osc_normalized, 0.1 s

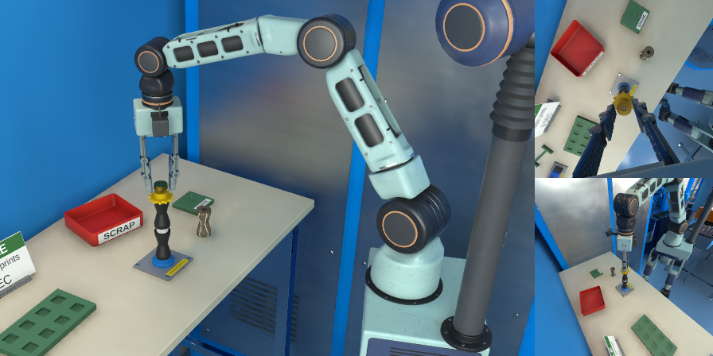R 562 -147 1072, 0 0 -100, -92 -40 0, 37. Base. Camera 133 1187 1865, 13 -86 -49, -99 -17 4

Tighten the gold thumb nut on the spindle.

[0.000, 0.000, 0.000, 0.000, 0.000, 0.293, 0.67, 0.000, 0.000, 0.000]
